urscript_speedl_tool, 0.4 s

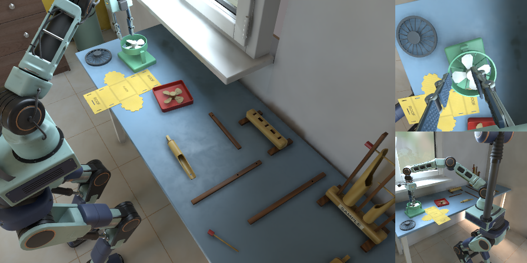R -321 759 1179, 0 100 1, 79 -1 61, 45. Base. Camera 1632, 0 78 63, 100 0 0

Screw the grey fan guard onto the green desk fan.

speedl(in_tool([0.109, -0.104, 0.002, 0.00, -0.01, -1.81]), a=5)
rq_move(144)
set_base([0.000, 0.000, 0.000])
